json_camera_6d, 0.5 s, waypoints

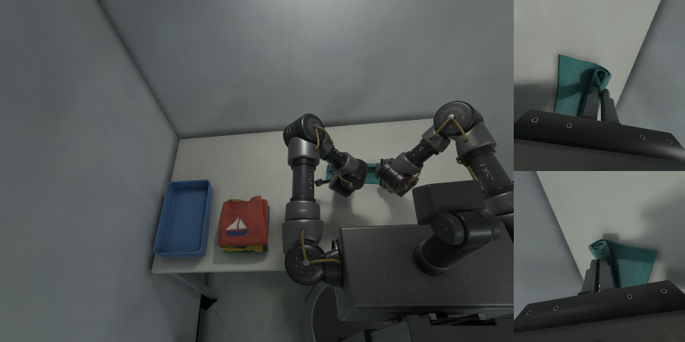R 512 -19 1175, 5 -30 95, 9 95 30, 4. L 344 -15 1198, 19 -31 93, -9 -95 -29, 7. Base. Camera 1074, -14 -55 -83
{"right": {"position": [0.512, -0.019, 1.175], "rotation": [0.995, -0.069, -0.075, 0.088, 0.951, 0.296], "gripper": 0.004}, "left": {"position": [0.344, -0.015, 1.198], "rotation": [-0.978, 0.029, 0.204, -0.090, -0.951, -0.295], "gripper": 0.007}, "base": [0.000, 0.000, 0.000]}

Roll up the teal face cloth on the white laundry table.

{"right": {"position": [0.513, -0.013, 1.177], "rotation": [0.995, -0.069, -0.077, 0.089, 0.951, 0.297], "gripper": 0.001}, "left": {"position": [0.343, -0.008, 1.202], "rotation": [-0.979, 0.029, 0.204, -0.089, -0.952, -0.294], "gripper": 0.007}, "base": [0.000, 0.000, 0.000]}
